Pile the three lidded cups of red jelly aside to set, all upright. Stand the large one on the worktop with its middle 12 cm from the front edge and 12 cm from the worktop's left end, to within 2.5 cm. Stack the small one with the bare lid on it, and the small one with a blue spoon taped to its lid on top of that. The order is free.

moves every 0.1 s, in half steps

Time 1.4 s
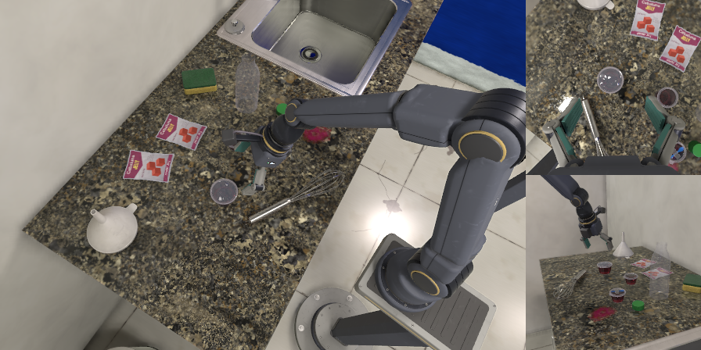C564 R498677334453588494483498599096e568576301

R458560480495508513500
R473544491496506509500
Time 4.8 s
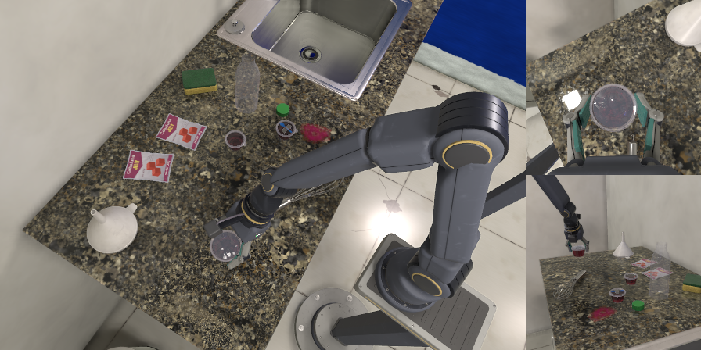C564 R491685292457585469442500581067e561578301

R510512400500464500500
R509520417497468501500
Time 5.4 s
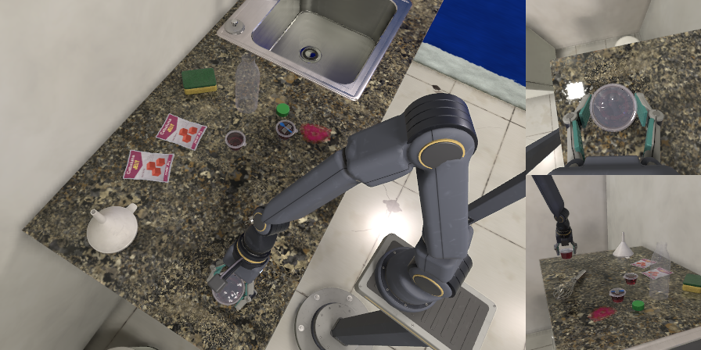C564 R493691274466585459423500564067e555581303

hold
hold
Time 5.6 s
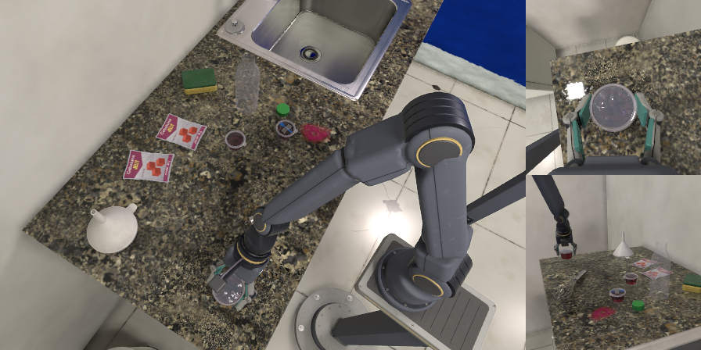C564 R493692274466585459423500564067e554582303

hold
R501510494
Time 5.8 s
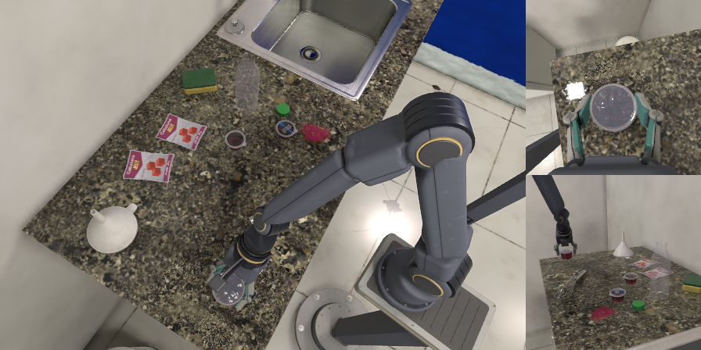C564 R493692274466585459423500564067e554582303

R501522487
R501526487
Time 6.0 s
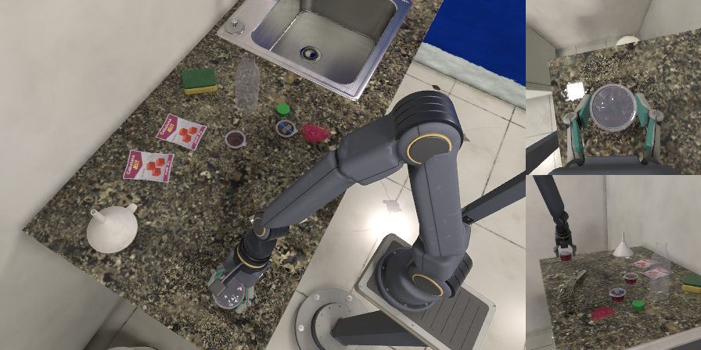C564 R493695272466585459423500564067e552583305

R501522494
R502518496
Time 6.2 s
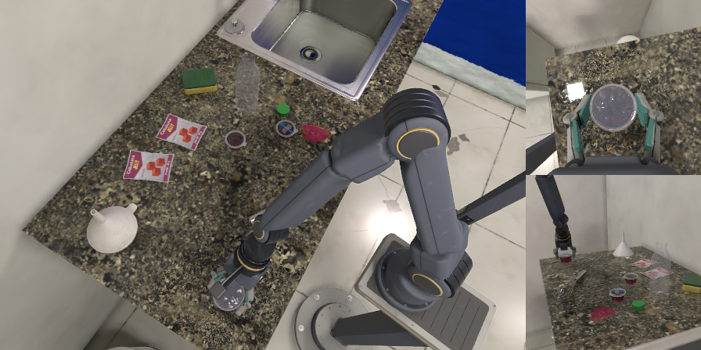C564 R493697271466585460423500564067e551585308

R501514498500500500517
R500508500
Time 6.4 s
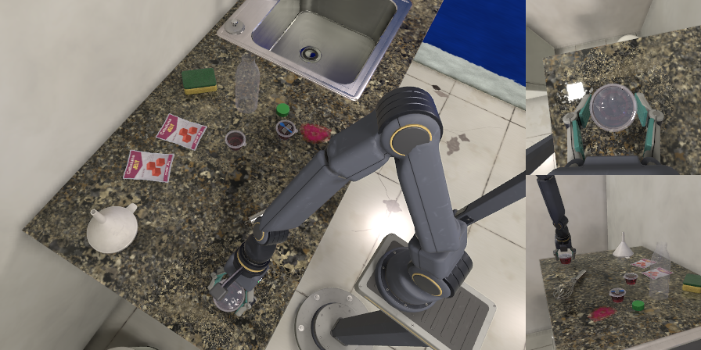C564 R493698271466585459423500564067e550587310

hold
hold
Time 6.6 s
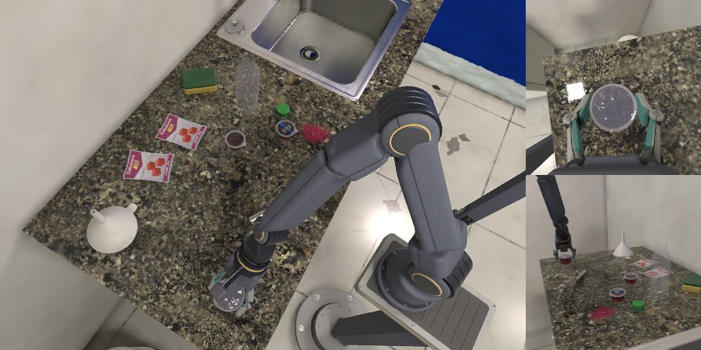C564 R493698271466585459423500564069e549587310

hold
hold
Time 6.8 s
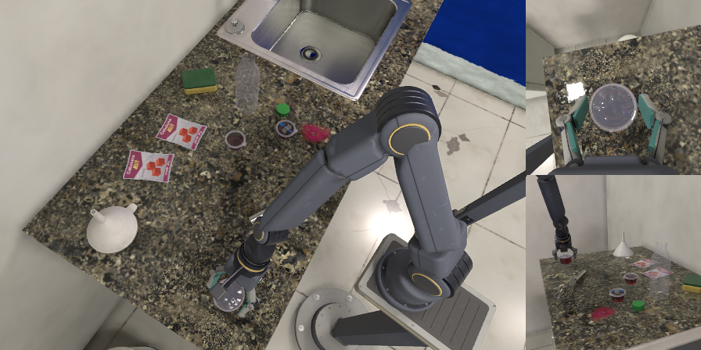C564 R493699271466585459423500564083e549587310

hold
hold
